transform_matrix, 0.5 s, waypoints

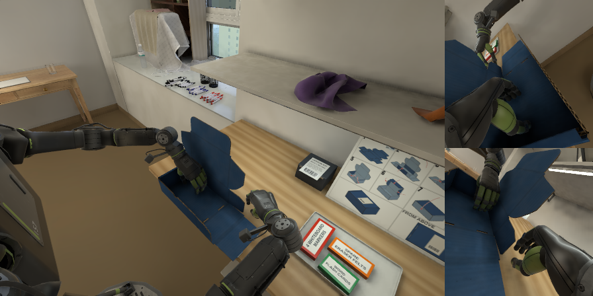R 610 -195 905, 21 42 -88, 42 78 47, 16, tips 15 32 124, 21 62 125, 4 62 125, -13 63 122, -28 65 109. L 511 38 888, 7 0 -100, -14 99 -1, 60, tips 15 -9 124, 21 -83 125, 4 -84 125, -13 -85 122, -28 -87 109. Base. Camera 229 -463 1518, 53 59 -61, 75 -66 1
right matrix: -0.882 0.419 0.214 0.610 0.471 0.778 0.416 -0.195 0.008 0.468 -0.884 0.905; gripper: 0.016; thumb: 0.015 0.032 0.124; index: 0.021 0.062 0.125; middle: 0.004 0.062 0.125; ring: -0.013 0.063 0.122; little: -0.028 0.065 0.109
left matrix: -0.987 -0.143 0.071 0.511 -0.143 0.990 0.000 0.038 -0.070 -0.010 -0.998 0.888; gripper: 0.060; thumb: 0.015 -0.009 0.124; index: 0.021 -0.083 0.125; middle: 0.004 -0.084 0.125; ring: -0.013 -0.085 0.122; little: -0.028 -0.087 0.109
base: 0.000 0.000 0.000

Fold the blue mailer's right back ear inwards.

right matrix: -0.882 0.419 0.217 0.609 0.472 0.780 0.412 -0.185 0.004 0.465 -0.885 0.904; thumb: 0.015 0.031 0.124; middle: 0.004 0.063 0.125
left matrix: -0.987 -0.145 0.068 0.510 -0.145 0.989 0.005 0.038 -0.068 -0.005 -0.998 0.877; thumb: 0.015 -0.010 0.124; index: 0.021 -0.085 0.125
